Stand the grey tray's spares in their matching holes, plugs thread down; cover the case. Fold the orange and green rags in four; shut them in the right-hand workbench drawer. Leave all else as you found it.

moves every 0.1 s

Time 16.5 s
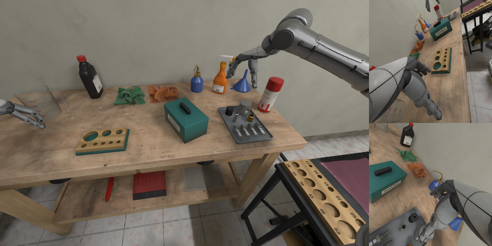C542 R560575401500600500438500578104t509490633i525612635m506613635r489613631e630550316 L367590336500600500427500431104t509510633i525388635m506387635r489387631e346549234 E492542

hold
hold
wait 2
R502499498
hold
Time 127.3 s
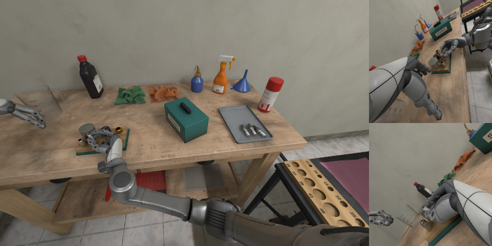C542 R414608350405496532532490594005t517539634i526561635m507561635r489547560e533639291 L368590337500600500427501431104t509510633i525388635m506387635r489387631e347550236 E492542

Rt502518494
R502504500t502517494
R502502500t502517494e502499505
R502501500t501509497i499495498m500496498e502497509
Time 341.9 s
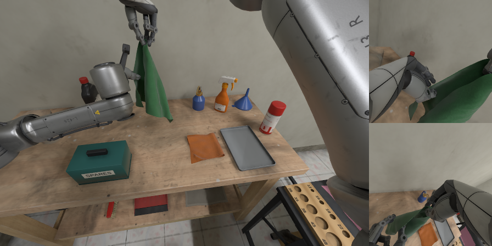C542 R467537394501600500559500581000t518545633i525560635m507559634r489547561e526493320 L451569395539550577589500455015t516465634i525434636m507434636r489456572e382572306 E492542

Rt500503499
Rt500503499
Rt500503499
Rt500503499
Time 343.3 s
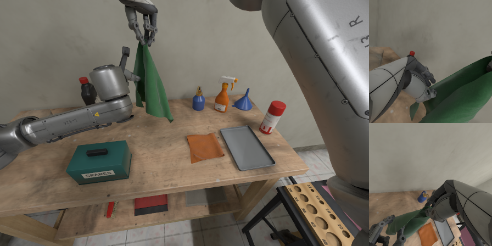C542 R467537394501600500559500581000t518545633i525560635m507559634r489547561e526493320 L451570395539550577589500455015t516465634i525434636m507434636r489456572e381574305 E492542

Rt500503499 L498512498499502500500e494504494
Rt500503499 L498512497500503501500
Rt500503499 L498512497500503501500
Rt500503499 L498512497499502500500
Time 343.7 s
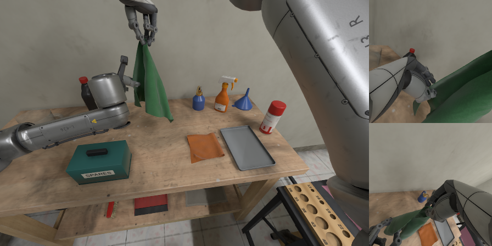C542 R467537394501600500559500581000t518545633i525560635m507559634r489547561e526492320 L450576394542551575587500451015t516465634i525434636m507434636r489456572e379576302 E492542

Rt500503499 L498511498499502500500
Rt500503499 L498512498499503501500
Rt500503499 L498512498500503501500
Rt500503499 L498512497500502500500e495504493
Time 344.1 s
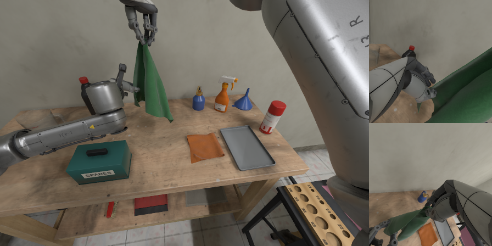C542 R467537394501600500559500581000t518545633i525560635m507559634r489547561e526492320 L448582394545552573585500448015t516465634i525434636m507434636r489456572e376578298 E492542

Rt500503499 L498511497499502500500
Rt500503499 L499508498
Rt500503499 L500506498500502500500
Rt500503499 L500505499
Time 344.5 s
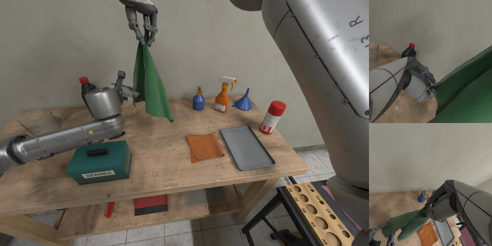C542 R467538395501600500559500581000t518545633i525560635m507559634r489547561e526493320 L447587393547553571584500445015t516465634i525434636m507434636r489456572e375580296 E492542

Rt500503499
Rt500503499
Rt500503499
Rt500503499
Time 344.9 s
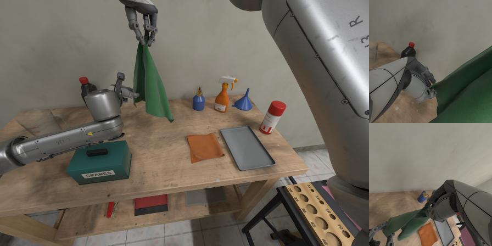C542 R467538395501600500559500580000t518545633i525560635m507559634r489547561e526493320 L447587393547553571583500445015t516465634i525434636m507434636r489456572e374581295 E492542

Rt500503499
Rt500503499
Rt500503499
Rt500503499
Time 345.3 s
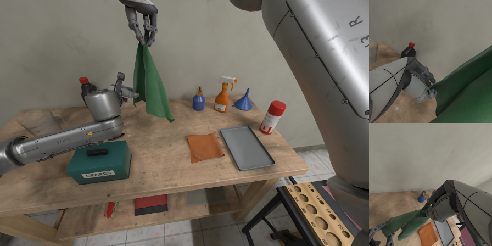C542 R467538395501600500559500580000t518545633i525560635m507559634r489547561e526493320 L447587393547553571583500445015t516465634i525434636m507434636r489456572e374580295 E492542

Rt500503499
Rt500503499
Rt500503499
Rt500503499
Rt500503499
Rt500503499 L501500498
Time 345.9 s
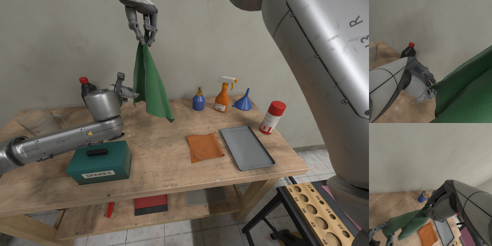C542 R467538395501600500559500581000t518545633i525560635m507559634r489547561e526493320 L447587393547553571583500445015t516465634i525434636m507434636r489456572e374580295 E492542

Rt500503499 L501502496
Rt500503499 L500505495
Rt500503499 L499507494
Rt500503499 L499508493
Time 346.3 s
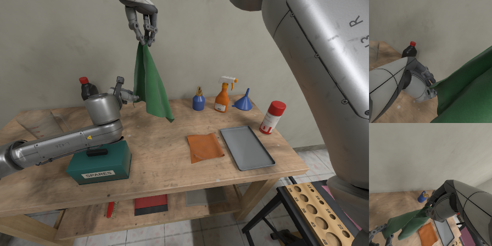C542 R467538395501600500559500581000t518545633i525560635m507559634r489547561e526493320 L446590391547553571583500445015t516465634i525434636m507434636r489456572e374582294 E492542

Rt500503499 L499508493
Rt500503499 L499507494
Rt500503499 L499506495e497500497
Rt500503499 L500504496e498499498
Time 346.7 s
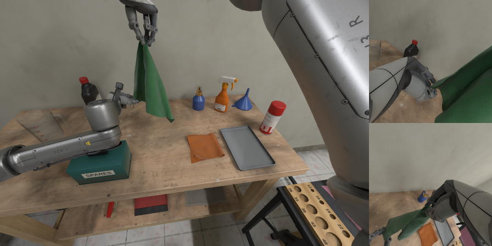C542 R467537395501600500559500580000t518545633i525560635m507559634r489547561e526492320 L445593389547553571583500445015t516465634i525434636m507434636r489456572e372583292 E492542

Rt500503499 L500502497
Rt500503499
Rt500503499
Rt500503499
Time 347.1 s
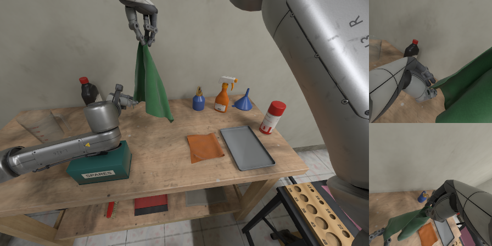C542 R467538395501600500559500581000t518545633i525560635m507559634r489547561e526493320 L445594389547553571583500445015t516465634i525434636m507434636r489456572e372584291 E492542

Rt500503499
Rt500503499
Rt500503499
Rt500503499
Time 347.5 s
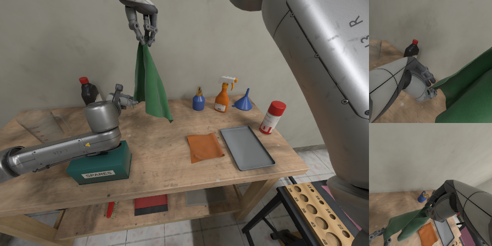C542 R467538395501600500559500580000t518545633i525560635m507559634r489547561e526493320 L445594389547553571583500445015t516465634i525434636m507434636r489456572e372584291 E492542

Rt500503499
Rt500503499
Rt500503499
Rt500503499 Lt500498500i500503500m500504500
Rt500503499 Li500502499m500502499
Rt500503499 Lt501493498i500504498m500504498r500500498
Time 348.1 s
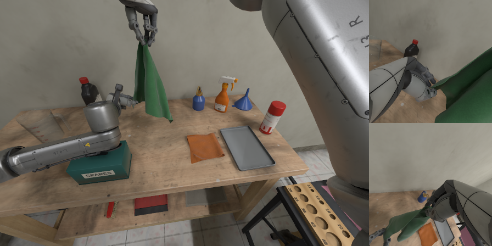C542 R467538395501600500559500581000t518545633i525560635m507559634r489547561e526493320 L445594389547553571583500445011t516463634i525437635m507437635r489456572e372584291 E492542

Rt500503499 Lt500499500i500501500m500501500r500500499
Rt500503499 Lt500498499m500501500
Rt500503499 Lt500494498i499503499m499503499r500500498
Rt500503499 Lt501486496i499507498m499507497r500500497
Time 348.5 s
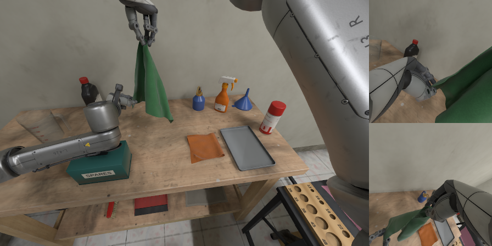C542 R467538395501600500559500581000t518545633i525560635m507559634r489547561e526493320 L445594389547553571583500445003t517458632i525439634m507439634r489456570e372584291 E492542

Rt500503499 Lt501488497r500500497
Rt500503499 Lt500491497r500500497
Rt500503499 Lt500490496i499506498m500505498r500500497
Rt500503499 Lt500490496r500500497
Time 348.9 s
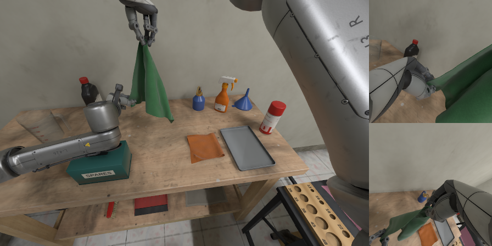C542 R467538395501600500559500581000t518545633i525560635m507559634r489547561e526493320 L445594389547553571583500445000t518455632i525440635m506442633r489456566e372584291 E492542

Rt500503499 Lt500490497r500499497
Rt500503499 Lt500490497r500499497
Rt500503499 Lt500490496r500499497
Rt500503499 Lt500490496i499507498m500505498
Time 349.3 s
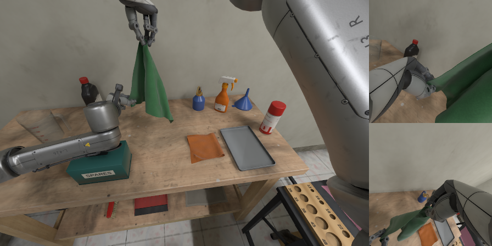C542 R467538395501600500559500581000t518545633i525560635m507559634r489547561e526493320 L445594389547553571583500445000t518454632i525440635m506442633r489455562e372584291 E492542

Rt500503499 Lt500490496r500499498
Rt500503499 Lt500490496
Rt500503499 Lt500489496i498507497m499505498r499499499
Rt500503499 Lt501489496
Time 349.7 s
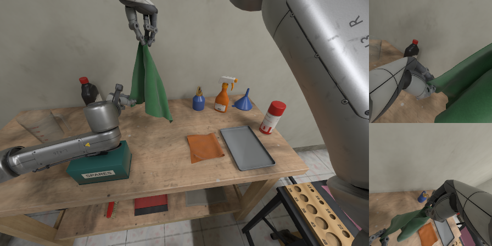C542 R467538395501600500559500581000t518545633i525560635m507559634r489547561e526493320 L445594389547553571583500445000t518454632i525440635m506443634r489454560e372584291 E492542

Rt500503499 Lt501489496
Rt500503499 Lt501489496i499508497m500505498r500499500
Rt500503499 Lt500489496
Rt500503499 Lt500489496
Rt500503499 Lt501489496
Rt500503499 Lt501489496
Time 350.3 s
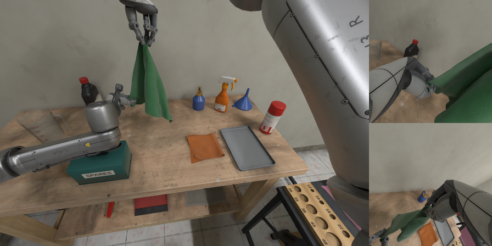C542 R467538395501600500559500581000t518545633i525560635m507559634r489547561e526493320 L445594389547553571583500445000t518454633i526440635m506443634r489453560e372584291 E492542

R502499498t500503499 L501498498500501501500t501489496m500505498
R503498498500498501500t500503499 L500496497499502502500t501489496
R505497497500496501500t500503499 L498494497499503503500t501489496
R506497495500495500500t500503499 L497492496499505504500t501489496
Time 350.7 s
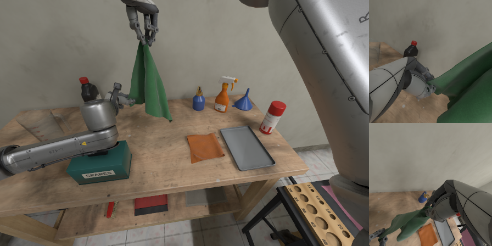C542 R468537394500600500556500583000t518545633i525560635m507559634r489547561e528491320 L444593388548555568581502442000t518454633i526440635m507443634r489453560e371582290 E492542

R507496495500494500500t500503499 L497489495499506505500t501489496
R507495494500492500500t500503499e512494499 L495487495499507506500t501489495
R508495494500491500500t500503499e514493499 L494486495498508507500t501488495
R508496494500491500500t500503499 L494486494498509507500t501488495
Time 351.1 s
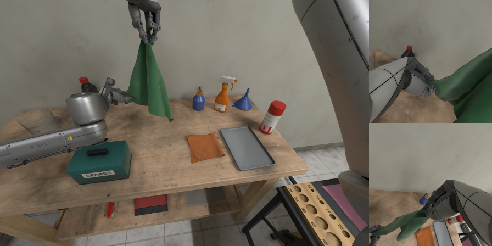C542 R471536392501600500546500589000t518545633i525560635m507559634r489547561e535488320 L442588386549561562574508433000t518454633i526440635m507443634r489453560e366575287 E492542

R508497494500491501500t500503499 L495486495498508507500t501488496
R508497494500491501500t500503499 L495486495498508506500t501488496
R508497494500491500500t500503499 L495486495498508506500t501488496
R507498493500491500500t500503499 L495487495498509507500t501488495
